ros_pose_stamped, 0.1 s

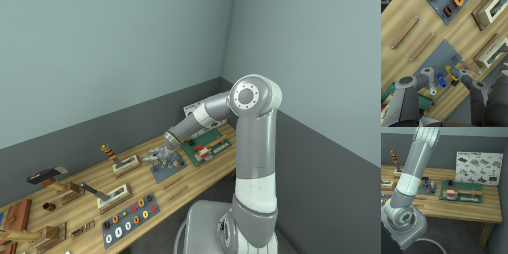R 378 365 171, -5 29 -95, 17 94 28, 24, tips 0 -25 176, 30 125 157, 0 23 178, -30 125 157. Base. Camera 19 165 917, 68 7 -73, 10 -99 0
pose: {position: {x: 0.3784, y: 0.3652, z: 0.1711}, orientation: {x: -0.082, y: -0.985, z: -0.147, w: 0.036}}
gripper: {position: 0.0244}
thumb: {thumb_x: 0.0000, thumb_y: -0.0250, thumb_z: 0.1761}
index: {index_x: 0.0303, index_y: 0.1249, index_z: 0.1568}
middle: {middle_x: 0.0000, middle_y: 0.0227, middle_z: 0.1782}
ring: {ring_x: -0.0303, ring_y: 0.1247, ring_z: 0.1569}
base: {forward: 0.0000, left: 0.0000, turn_left: 0.000}

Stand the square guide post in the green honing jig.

pose: {position: {x: 0.3644, y: 0.3885, z: 0.1711}, orientation: {x: -0.221, y: -0.960, z: -0.167, w: 0.040}}
gripper: {position: 0.0243}
thumb: {thumb_x: 0.0000, thumb_y: -0.0250, thumb_z: 0.1762}
index: {index_x: 0.0303, index_y: 0.1258, index_z: 0.1565}
middle: {middle_x: 0.0000, middle_y: 0.0225, middle_z: 0.1783}
ring: {ring_x: -0.0303, ring_y: 0.1253, ring_z: 0.1570}
